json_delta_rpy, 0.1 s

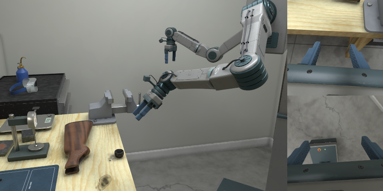R 725 -238 164, 0 0 -100, 0 -100 0, 110. L 448 622 73, 47 54 -70, 70 -71 -7, 61. Camera -140 1491 490, 51 -80 -30, -84 -54 0

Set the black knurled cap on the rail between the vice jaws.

{"left": {"position": {"x": -1.5, "y": 22.5, "z": 1.5}, "rotation": {"roll": -2.6, "pitch": 2.8, "yaw": 0.6}}}
